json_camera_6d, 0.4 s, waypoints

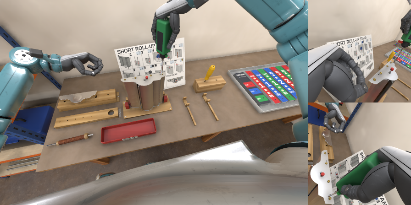R 35 -222 411, -6 57 82, -85 -46 26, 34, tips 28 20 124, 22 71 125, 6 67 124. L -219 -129 473, 82 50 27, -31 80 -52, 0, tips 18 -39 106, 19 -51 107, 7 -44 68. Base. Camera 623, 0 -55 -84
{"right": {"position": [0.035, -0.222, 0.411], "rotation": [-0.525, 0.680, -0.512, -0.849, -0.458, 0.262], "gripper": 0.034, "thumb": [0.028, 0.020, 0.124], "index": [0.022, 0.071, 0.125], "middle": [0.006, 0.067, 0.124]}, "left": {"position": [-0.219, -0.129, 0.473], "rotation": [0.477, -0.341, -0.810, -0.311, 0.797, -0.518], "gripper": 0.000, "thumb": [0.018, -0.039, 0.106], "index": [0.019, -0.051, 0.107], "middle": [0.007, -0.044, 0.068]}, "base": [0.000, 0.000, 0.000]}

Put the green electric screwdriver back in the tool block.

{"right": {"position": [0.037, -0.223, 0.410], "rotation": [-0.527, 0.677, -0.513, -0.848, -0.459, 0.265], "gripper": 0.019, "thumb": [0.024, 0.051, 0.115], "index": [0.021, 0.053, 0.120], "middle": [0.005, 0.055, 0.119]}, "left": {"position": [-0.218, -0.129, 0.474], "rotation": [0.477, -0.342, -0.810, -0.311, 0.796, -0.519], "gripper": 0.000, "thumb": [0.018, -0.041, 0.105], "index": [0.019, -0.050, 0.107], "middle": [0.007, -0.044, 0.068]}, "base": [0.000, 0.000, 0.000]}
